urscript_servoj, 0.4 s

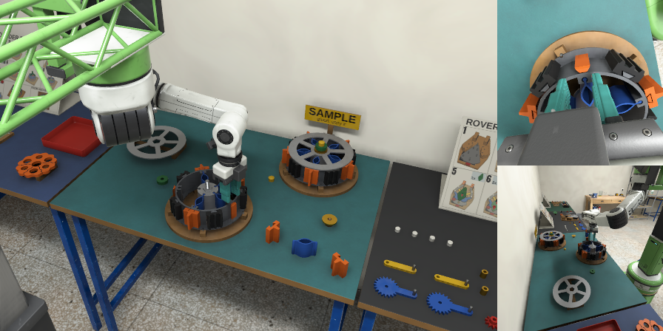R joints -45 75 112 123 -65 -81 24, 616 -96 116, 0 0 -100, -96 28 0, 33. Torso joints 538. Base. Camera -287 -543 984, 73 32 -60, 40 -92 0
servoj([-0.7863, 1.3097, 1.9550, 2.1396, -1.1416, -1.4061, 0.4141])
rq_move(166)
set_torso([0.538])
set_base([0.000, 0.000, 0.0000])

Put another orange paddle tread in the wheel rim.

servoj([-0.4575, 1.1992, 1.8574, 2.0002, -1.1180, -1.4860, 0.2657])
rq_move(95)
set_base([0.000, 0.000, 0.0002])
